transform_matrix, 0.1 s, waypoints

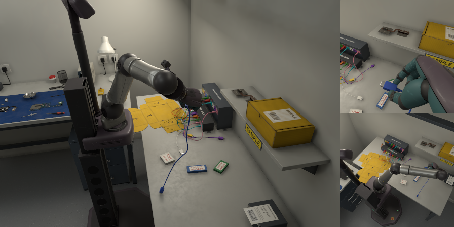R 389 -353 1315, -5 52 -85, 100 9 -1, 5, tips 17 33 124, 16 61 125, 7 44 65, -10 42 58, -21 41 53. Base. Camera 190 -1199 1819, 13 84 -53, 98 -17 -4
matrix: -0.077 0.996 -0.054 0.389 0.847 0.094 0.523 -0.353 0.526 -0.005 -0.851 1.315; gripper: 0.005; thumb: 0.017 0.033 0.124; index: 0.016 0.061 0.125; middle: 0.007 0.044 0.065; ring: -0.010 0.042 0.058; little: -0.021 0.041 0.053
base: 0.000 0.000 0.000

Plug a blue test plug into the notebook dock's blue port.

matrix: -0.003 1.000 0.000 0.397 0.847 0.002 0.531 -0.356 0.531 0.002 -0.847 1.339; gripper: 0.000; thumb: 0.017 0.038 0.123; index: 0.016 0.053 0.123; middle: 0.007 0.045 0.064; little: -0.021 0.041 0.052
base: 0.000 0.001 0.000
